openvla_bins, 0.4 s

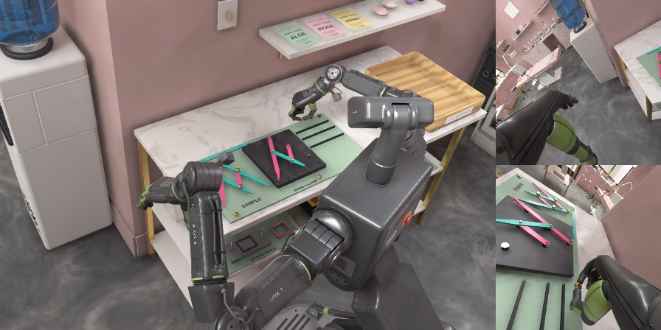R 197 -167 1971, -7 72 69, -99 5 -15, 3, tips 18 34 106, 18 58 108, 7 44 65, -10 41 58, -22 41 52. L -176 111 1219, -7 72 69, 78 47 -41, 96, tips 15 12 123, 21 -106 124, 4 -106 125, -13 -107 122, -28 -104 102. Base. Camera 1289, 7 -72 -69

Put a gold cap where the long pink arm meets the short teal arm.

86 169 81 129 129 128 0 128 128 128 128 128 128 128 128 127 127 129 127 128 128 128 128 128 128 128 128 128 255 128 128 128 128 128 128 128 128 128 128 128 128 128 128 128 128 128 128
